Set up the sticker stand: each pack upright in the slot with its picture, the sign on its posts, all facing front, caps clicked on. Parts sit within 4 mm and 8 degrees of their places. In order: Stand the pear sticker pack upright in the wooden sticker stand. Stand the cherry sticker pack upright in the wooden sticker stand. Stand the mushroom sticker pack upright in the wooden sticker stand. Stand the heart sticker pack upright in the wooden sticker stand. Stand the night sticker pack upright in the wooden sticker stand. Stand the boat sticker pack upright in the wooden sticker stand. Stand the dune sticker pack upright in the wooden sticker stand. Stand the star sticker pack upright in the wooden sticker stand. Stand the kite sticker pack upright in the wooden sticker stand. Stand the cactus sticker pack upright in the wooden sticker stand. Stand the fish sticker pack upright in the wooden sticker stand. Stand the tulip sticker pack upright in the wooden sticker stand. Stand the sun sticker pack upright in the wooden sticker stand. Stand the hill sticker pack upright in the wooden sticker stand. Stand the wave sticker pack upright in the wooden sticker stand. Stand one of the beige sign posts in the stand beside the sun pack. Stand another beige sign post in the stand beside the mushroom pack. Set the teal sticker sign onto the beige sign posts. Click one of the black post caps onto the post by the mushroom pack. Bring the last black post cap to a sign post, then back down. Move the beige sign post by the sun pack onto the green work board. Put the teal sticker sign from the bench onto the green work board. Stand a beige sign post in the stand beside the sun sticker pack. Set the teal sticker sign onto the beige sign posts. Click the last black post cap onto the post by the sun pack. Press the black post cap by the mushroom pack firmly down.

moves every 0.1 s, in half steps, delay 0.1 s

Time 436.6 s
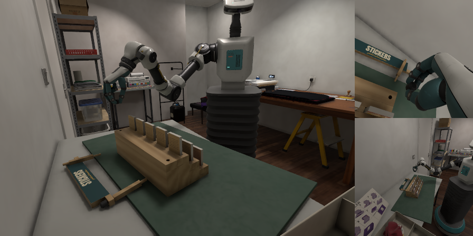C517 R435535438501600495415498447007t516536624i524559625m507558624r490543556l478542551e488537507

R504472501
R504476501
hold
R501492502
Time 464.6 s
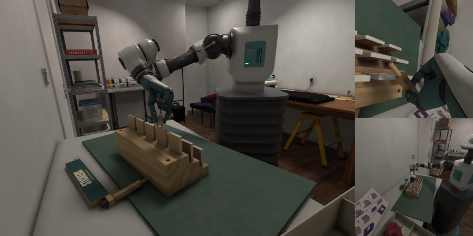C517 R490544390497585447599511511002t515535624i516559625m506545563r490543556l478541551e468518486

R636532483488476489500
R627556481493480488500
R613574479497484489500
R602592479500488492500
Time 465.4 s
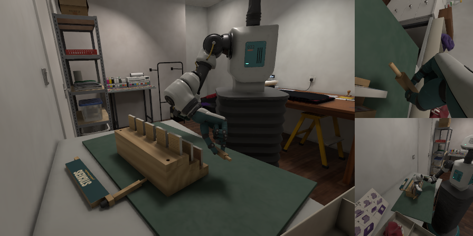C517 R532573385515582445596502529002t515535624i516559625m506545563r490543556l478541551e514560473

R572580510508494502500
R551558511506494501500
R531542508504496501500
R515526504
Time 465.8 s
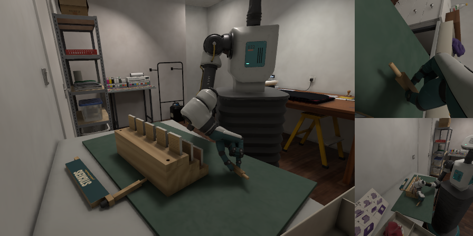C517 R543587387516585450595501533002t515535624i516559625m506545563r490543556l478541551e530564473

R506512501
hold
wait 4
R498498500
hold
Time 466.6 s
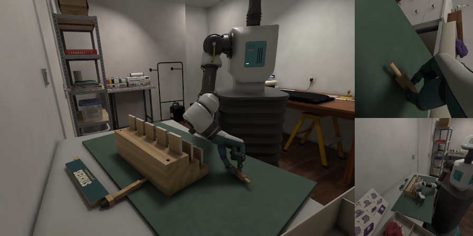C517 R544589387516585450595501533002t515535624i516559625m506545563r490543556l478541551e532565474

hold
hold
R502504500
R502510500
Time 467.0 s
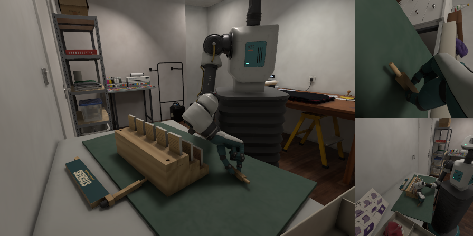C517 R543589386516585450595501533002t515535624i516559625m506545563r490543556l478541551e531564474

R504512501
R504508501
hold
R502500500
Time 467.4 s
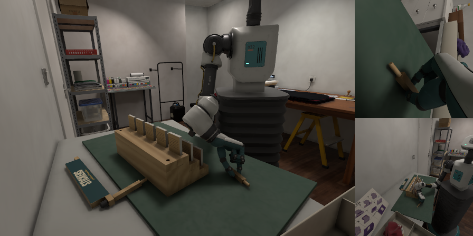C517 R543591387516585450595501533002t515535624i516559625m506545563r490543556l478541551e532565474

hold
hold
Rt501509497i501491497
R502496500502500500500t499500500i500499500
Rt500498500i500502500
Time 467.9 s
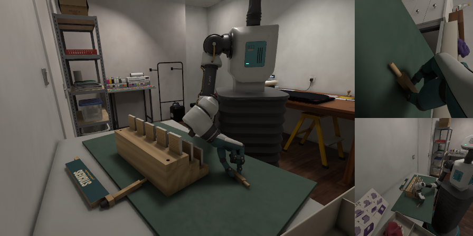C517 R543591387516585450595501533004t515533624i515560626m506545563r490543556l478541551e532565474

R502496499504500501500t500496500i499504500
R502490499t500490500i499511500m500500502r500499502l500499501
R502478500t500490500i499511500m500497504r500497503l501497503
R501458502t500493500i500507500m500500505r500498506l500498505
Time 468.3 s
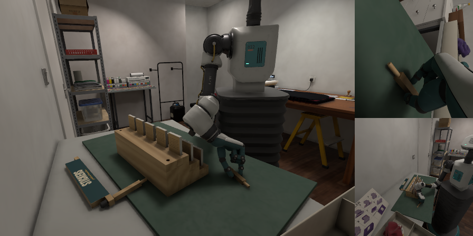C517 R543589386516586451595501533018t515524624i515571626m506543566r490541558l479539553e532564473

R500442500m500500504r500499504
R502434500498500500500m500500506r500500503l500500502
R502442500496500499500m500500505r500500502l501500502
R503462503m500500505r500500502
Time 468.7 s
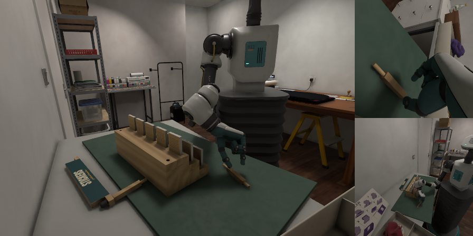C517 R543579387516585450595501533020t515522624i515572626m506543571r490540562l478539556e529564471

R502482500m500500502r500500502l501500502
Rm500500502r500500502l500500502
Rr500500502
Rr500500502
Rl500500501
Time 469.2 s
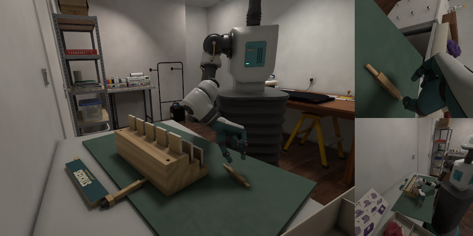C517 R543577386516585450595501533021t515522624i515572626m506543574r490540566l478539559e529563470

hold
Rt500497501i500505501m500500504
Rt500486502i500516501m499504521
Rt500475501i503525500m497527543
R502498500t501471498i506524498m497553544
Rt501479497i506517498m500556527
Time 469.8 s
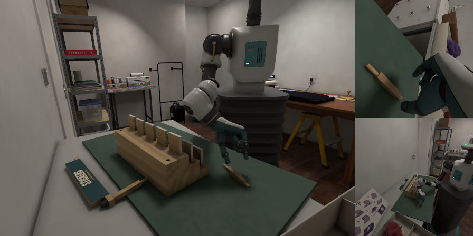C517 R543577386516585450595501533056t515503626i517592627m504556609r490540566l478539560e529563470

Ri506510498m503534507
Rt500496499m503516500
hold
R502496500
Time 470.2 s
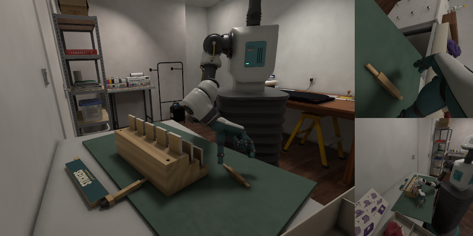C517 R543577386516585450595501533096t515488623i524606624m506604625r490540566l478539560e529563470

R502486500e495490503
R502472500e497476503
R502462500e497462503
R502468500e499464504
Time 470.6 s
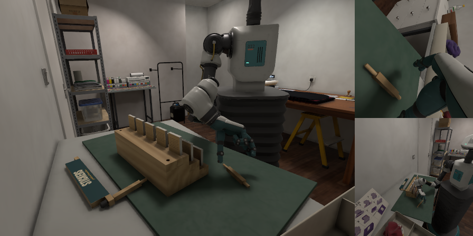C517 R543574386516585450595501533096t515488623i524606624m506606625r490540566l478539560e528560470

R504484501
hold
hold
hold
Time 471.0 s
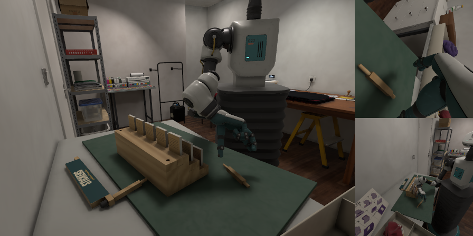C517 R543571387516585450595501533096t515488623i524606624m506606625r490540566l478539560e529557471

hold
hold
R492490500498506501500t500516501i500488501m500488500
R479480501495512505500
